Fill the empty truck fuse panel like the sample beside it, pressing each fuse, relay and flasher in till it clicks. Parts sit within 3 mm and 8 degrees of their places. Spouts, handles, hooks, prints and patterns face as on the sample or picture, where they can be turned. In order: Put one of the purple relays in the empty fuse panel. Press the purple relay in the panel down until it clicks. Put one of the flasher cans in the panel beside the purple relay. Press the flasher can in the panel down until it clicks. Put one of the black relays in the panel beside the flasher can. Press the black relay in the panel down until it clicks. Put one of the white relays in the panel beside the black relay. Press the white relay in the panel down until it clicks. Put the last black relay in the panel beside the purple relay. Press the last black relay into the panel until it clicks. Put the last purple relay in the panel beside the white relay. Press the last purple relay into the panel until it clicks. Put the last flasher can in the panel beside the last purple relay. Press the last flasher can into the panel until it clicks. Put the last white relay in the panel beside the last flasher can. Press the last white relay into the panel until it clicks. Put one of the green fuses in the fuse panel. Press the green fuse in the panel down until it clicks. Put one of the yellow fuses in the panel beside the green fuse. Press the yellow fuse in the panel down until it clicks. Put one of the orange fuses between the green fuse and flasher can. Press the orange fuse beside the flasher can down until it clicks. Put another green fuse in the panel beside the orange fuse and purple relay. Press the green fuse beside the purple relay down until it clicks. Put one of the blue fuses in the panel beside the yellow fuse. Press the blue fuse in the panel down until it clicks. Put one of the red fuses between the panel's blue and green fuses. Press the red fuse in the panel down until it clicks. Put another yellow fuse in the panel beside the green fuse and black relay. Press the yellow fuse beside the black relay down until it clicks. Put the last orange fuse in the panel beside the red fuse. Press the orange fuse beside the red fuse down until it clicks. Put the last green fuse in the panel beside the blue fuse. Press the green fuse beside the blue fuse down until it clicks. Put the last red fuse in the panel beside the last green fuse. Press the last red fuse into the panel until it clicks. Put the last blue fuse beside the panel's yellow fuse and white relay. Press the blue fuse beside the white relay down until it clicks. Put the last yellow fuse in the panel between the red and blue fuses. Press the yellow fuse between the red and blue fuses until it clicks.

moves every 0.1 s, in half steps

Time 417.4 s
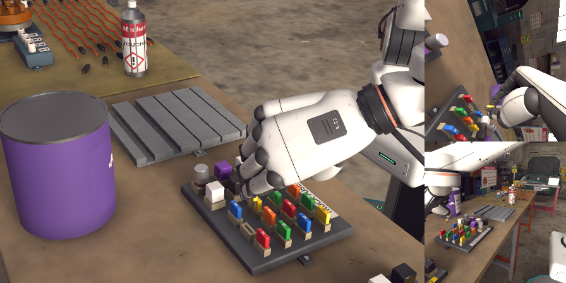C531 R519612401459575551415488449000t521554676i523577678m509564589r486561579l469559572e600523480

R503530495517502511500
R499532502
R500528504504500502500
R501520503
hold
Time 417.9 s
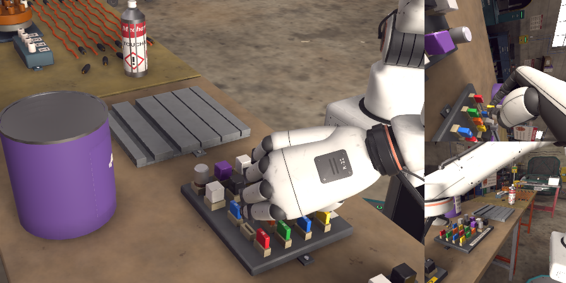C531 R520619400455568558415488449000t522554676i523577678m509564589r486561579l469559572e599529473

hold
hold
hold
hold
R500498504
hold
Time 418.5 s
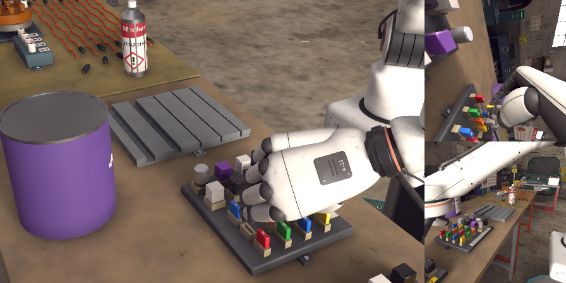C531 R519619400455568558415488448000t522554676i523577678m509564589r486561579l469559572e599529473

R500496504
hold
hold
R503504499
R502510496t503513496
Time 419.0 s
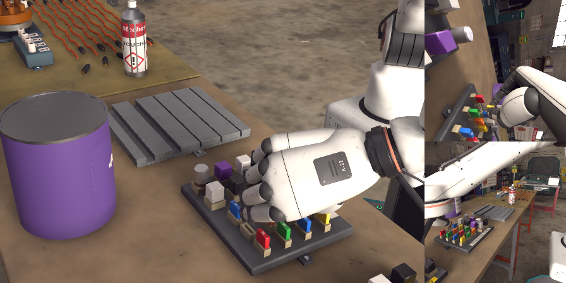C531 R520620400456568558415488448000t522554676i523577678m509564589r486561579l469559572e599529473

R501512498502500501500
R502510501
R501508503
R501504503
R501502503
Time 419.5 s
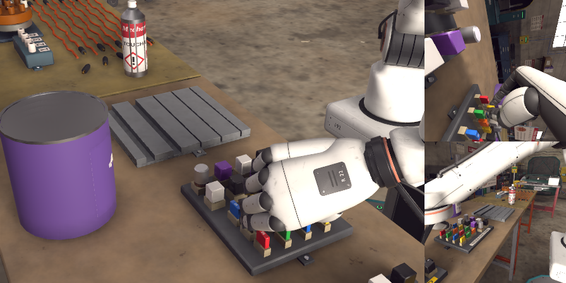C531 R520623399455568559415489448000t522554676i523577678m509564589r486561579l469559572e599530471

R501502503
hold
hold
R501502503
R502504501
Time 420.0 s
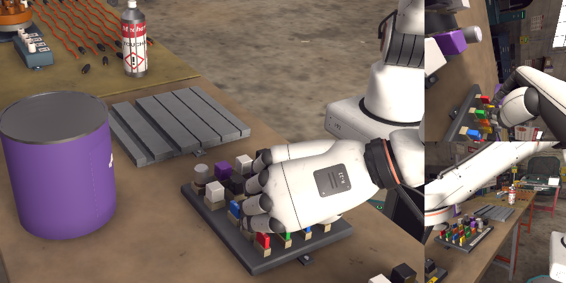C531 R520623399455568558415488448000t522554676i523577678m509564589r486561579l469559572e599530471

R502506501
R501506503
hold
hold
R501502503
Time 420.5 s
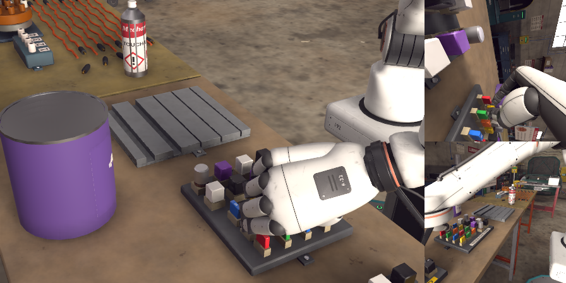C531 R520624399455568558415488448000t522554676i523577678m509564589r486561579l469559572e599531470

hold
Rt502510497i502490497
R500500504t501503499i501497499
R500498504t500499500i500501500
R500496504t500498500
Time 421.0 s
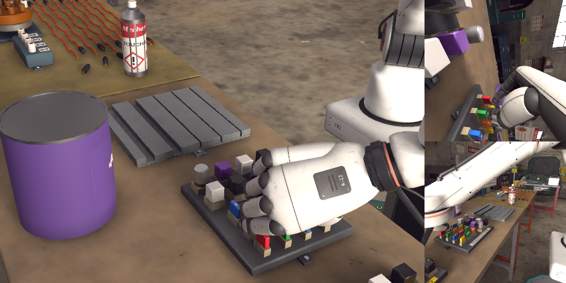C531 R520624399455568558415488448000t522553676i523579679m509564589r486561579l469559572e599531471

R500496504500502500500t500498500i499501500
Rt500498500i499502500
R501494503t500498500i499503500
R501492503i500502500
R502490501t501500500i500503500m500500503r500499502l500499502
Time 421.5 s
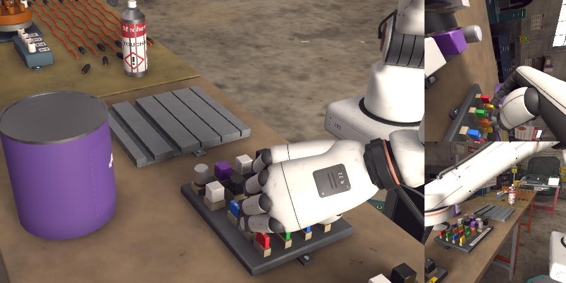C531 R520623400456568559415488449001t521550676i523581678m509564589r486561579l469559572e599530471

R502486501t500501500m500498507r500498506l500498505
R501482503t500500501m500496508r501498505l501496506
R501478503m500500507r501498509l501498507
R501476503t500499500m500501506r500499507
R501478503m499501505r499499506l500501504
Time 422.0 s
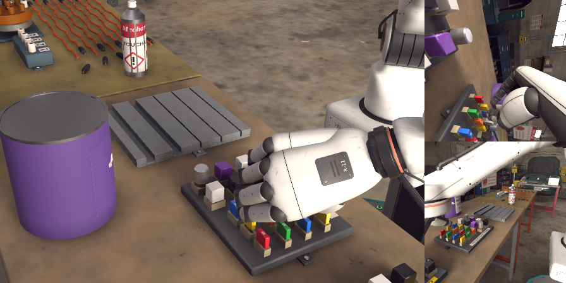C531 R520618400456568559415488449002t522550677i523583679m509562600r486558591l469556581e599529472

R501480503l501500502
Rm500500503r500500502l501500502
Rm500500503l501500502
Rr500500501l500499502
hold
R499496502498500499500m500500501
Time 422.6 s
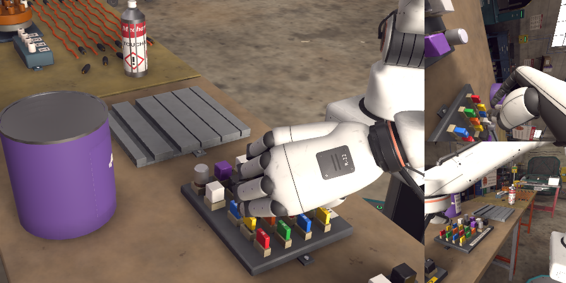C531 R520616400456568559415488449002t522550677i523583679m509562605r486557594l469555585e600528473

R498494504494498495500
R499492506489498492500
R500488509481498488500
R499486511476500485500
R496484512474500482500
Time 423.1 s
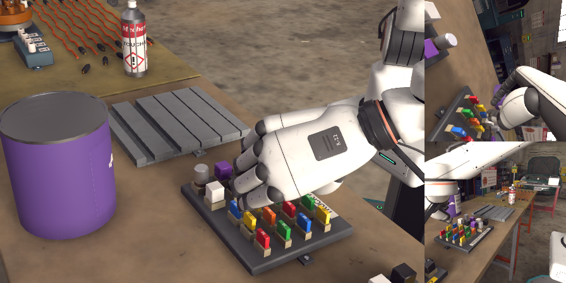C531 R520615400462578549414490450002t522550677i523583679m509562605r486557594l469555585e599523480

R497488510474498482500
R496486512472498481500
R496486512472498481500
R496486512472498481500
R496488512473498483500
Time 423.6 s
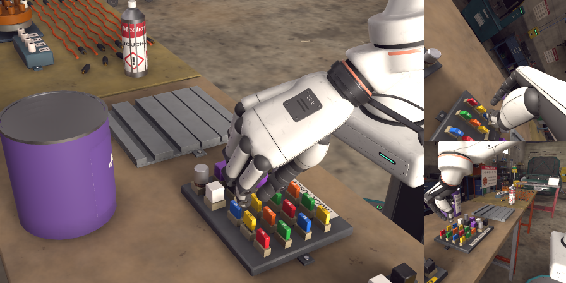C531 R519613401476593528413493450002t522550677i523583679m509562606r486557594l469555585e600517493

R496486512473498483500
R496488512474498482500
R497490510475498482500
R497490510478500486500
R497492510483500489500
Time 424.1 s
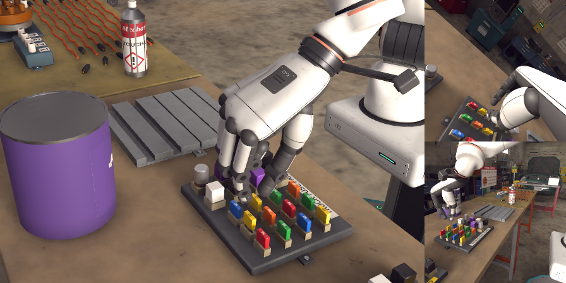C531 R519611402491600505413495451002t522550677i523583679m509562606r486557594l469555585e601513504

R498494508486500493500
R500496504493500496500
hold
hold
hold
Rt500498501i499503501m500500501
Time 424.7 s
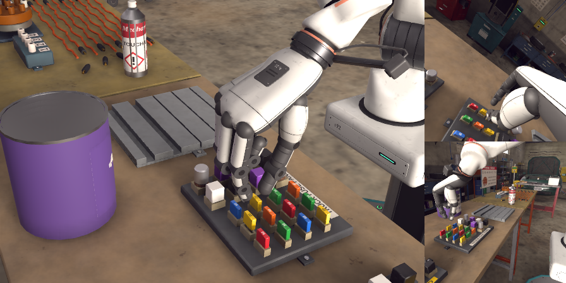C531 R519611402495600499413495451002t522550677i523583679m509562606r486557594l469555585e601512506

Rt499485503i499519503m499501515
Rt499464504i502533504m498513544
Rt500447499i505544500m498553564
Rt501456496i510542496m498584551
Rt501471495i509530495m502568523
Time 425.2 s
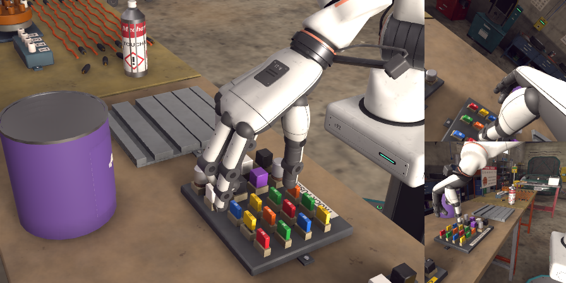C531 R519611402495600499413495451106t521497678i528634681m506614675r486557594l469555585e601512506

Rm503534502
Rm502509499
hold
Rt500505501i501496500m500495500
Rt500509501m500495500
